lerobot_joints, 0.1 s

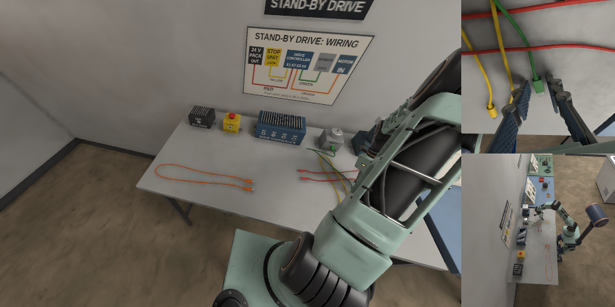R joints 25 43 -7 96 -16 53 132, 401 -308 24, -30 -16 -94, 48 -88 0, 31. Torso joints 393. Base. Camera -8 155 642, 59 16 -79, 25 -97 0
{"j1.pos": 25.1, "j2.pos": 43.1, "j3.pos": -6.7, "j4.pos": 96.1, "j5.pos": -15.8, "j6.pos": 52.6, "j7.pos": 131.8, "grip.pos": 22, "t1.pos": 393.4, "forward.pos": 0.0, "left.pos": 0.0, "turn_left.pos": 0.0}

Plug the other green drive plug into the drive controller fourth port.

{"j1.pos": 25.0, "j2.pos": 43.1, "j3.pos": -6.7, "j4.pos": 96.0, "j5.pos": -15.7, "j6.pos": 52.6, "j7.pos": 131.9, "grip.pos": 15, "t1.pos": 393.0, "forward.pos": 0.1, "left.pos": 0.0, "turn_left.pos": 0.0}
